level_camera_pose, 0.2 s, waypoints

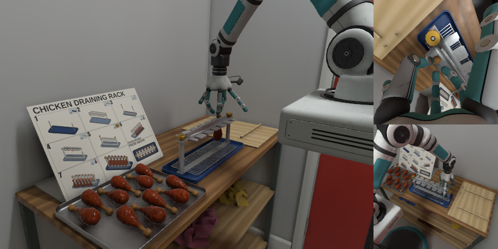R 136 281 1092, 0 100 0, -58 0 -81, 25, tips 0 -20 147, 111 -36 131, 12 17 147, -11 16 146, -110 -36 131. Base. Camera 1234, 1 30 95, 100 -2 0
R534570523500600500442500419025t500500500i500500500m500500500r500500500l500500500 B500500500

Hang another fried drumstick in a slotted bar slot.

R531566514500600500427500432025i501499499r500501500l498499498
